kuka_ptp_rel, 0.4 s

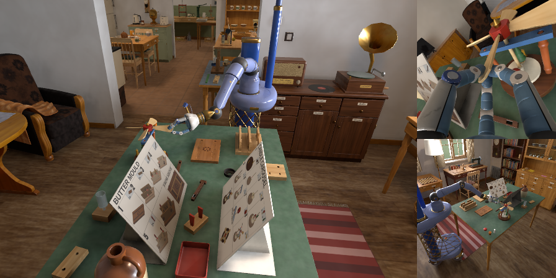R joints 14 70 -12 66 -115 43 -60, 712 -417 196, 48 -86 -19, -46 -6 -89, 1, tips 0 -10 147, 7 4 146, -6 4 146. Torso joints 570. Base. Camera 1866 -123 801, -87 -8 -49, -9 100 1

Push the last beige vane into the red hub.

PTP_REL {A1 0.44, A2 -0.57, A3 0.21, A4 -0.06, A5 0.85, A6 -1.29, A7 -1.29}
GRIP(0.0)
